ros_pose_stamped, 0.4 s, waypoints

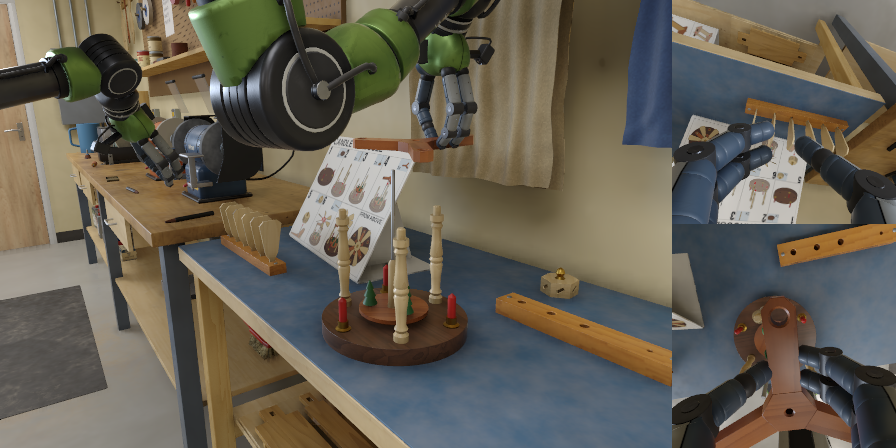R 548 -179 305, 1 0 -100, -32 -95 0, 19, tips 0 -18 145, 12 18 146, -12 19 147. L 359 309 232, 50 3 -87, -1 100 3, 17, tips 0 18 146, 12 -17 146, -12 -17 146. Base. Camera -72 -590 361, 68 69 -24, 71 -70 -3
right_pose: {position: {x: 0.5479, y: -0.1794, z: 0.3047}, orientation: {x: -0.987, y: 0.160, z: -0.003, w: 0.001}}
right_gripper: {position: 0.0190}
right_thumb: {thumb_x: 0.0000, thumb_y: -0.0177, thumb_z: 0.1446}
right_index: {index_x: 0.0115, index_y: 0.0184, index_z: 0.1465}
right_middle: {middle_x: -0.0115, middle_y: 0.0185, middle_z: 0.1466}
left_pose: {position: {x: 0.3585, y: 0.3090, z: 0.2320}, orientation: {x: 0.001, y: 0.966, z: 0.016, w: 0.258}}
left_gripper: {position: 0.0175}
left_thumb: {thumb_x: 0.0000, thumb_y: 0.0178, thumb_z: 0.1457}
left_index: {index_x: 0.0115, index_y: -0.0168, index_z: 0.1464}
left_middle: {middle_x: -0.0115, middle_y: -0.0168, middle_z: 0.1464}
base: {forward: 0.0000, left: 0.0000, turn_left: 0.000}

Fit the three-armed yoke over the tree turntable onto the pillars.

right_pose: {position: {x: 0.5401, y: -0.1688, z: 0.2859}, orientation: {x: -0.992, y: 0.125, z: -0.003, w: 0.001}}
right_gripper: {position: 0.0041}
right_thumb: {thumb_x: 0.0000, thumb_y: 0.0022, thumb_z: 0.1365}
right_index: {index_x: 0.0115, index_y: 0.0014, index_z: 0.1404}
right_middle: {middle_x: -0.0115, middle_y: 0.0015, middle_z: 0.1405}
left_pose: {position: {x: 0.3585, y: 0.3090, z: 0.2319}, orientation: {x: 0.001, y: 0.966, z: 0.016, w: 0.258}}
left_gripper: {position: 0.0178}
left_thumb: {thumb_x: 0.0000, thumb_y: 0.0181, thumb_z: 0.1458}
left_index: {index_x: 0.0115, index_y: -0.0171, index_z: 0.1465}
left_middle: {middle_x: -0.0115, middle_y: -0.0171, middle_z: 0.1465}
base: {forward: 0.0000, left: 0.0002, turn_left: 0.000}
